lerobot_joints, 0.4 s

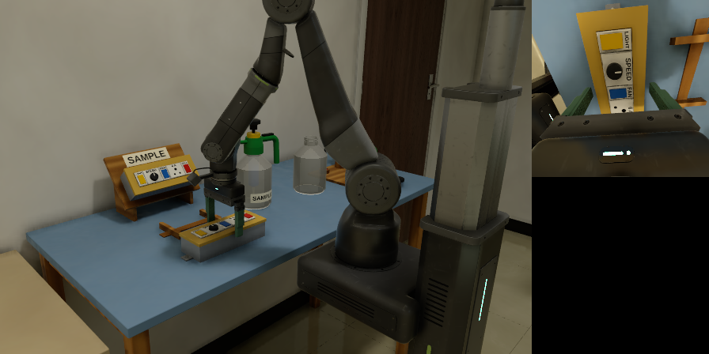R joints -37 33 112 0 34 127, 387 166 54, 1 0 -100, 100 1 1, 104. Torso joints 435. Base. Camera -470 839 548, 68 -66 -32, -69 -72 1
{"j1.pos": -37.3, "j2.pos": 33.3, "j3.pos": 112.2, "j4.pos": -0.4, "j5.pos": 33.9, "j6.pos": 127.2, "grip.pos": 95, "t1.pos": 435.5, "forward.pos": 0.0, "left.pos": 0.0, "turn_left.pos": 0.0}

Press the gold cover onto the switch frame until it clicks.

{"j1.pos": -37.4, "j2.pos": 31.5, "j3.pos": 111.9, "j4.pos": -0.4, "j5.pos": 36.1, "j6.pos": 127.3, "grip.pos": 100, "t1.pos": 435.5, "forward.pos": 0.0, "left.pos": 0.0, "turn_left.pos": 0.0}
